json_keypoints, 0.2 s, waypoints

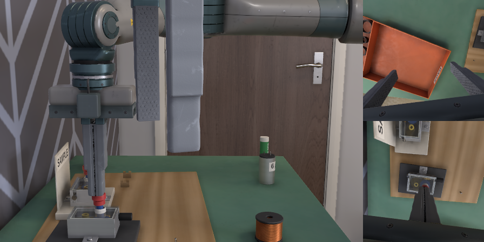R 740 -130 102, 0 0 -100, -96 28 -1, 1. L 699 176 265, 0 0 -100, 0 -100 0, 128. Base. Camera 790 563 338, -27 -95 -18, -96 27 0
{"right": {"points": [739.2, -129.9, 222.4, 749.6, -133.1, 102.4, 729.9, -127.3, 102.3]}, "left": {"points": [699.5, 176.2, 384.8, 699.0, 102.2, 264.8, 699.0, 250.2, 264.9]}, "base": [0.0, 0.0, 0.000]}

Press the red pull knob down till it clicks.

{"right": {"points": [738.1, -130.8, 219.6, 751.8, -134.2, 99.8, 727.8, -127.2, 99.5]}, "left": {"points": [697.5, 176.2, 386.6, 697.5, 102.3, 266.6, 697.4, 250.3, 266.7]}, "base": [-0.4, -0.5, 0.001]}
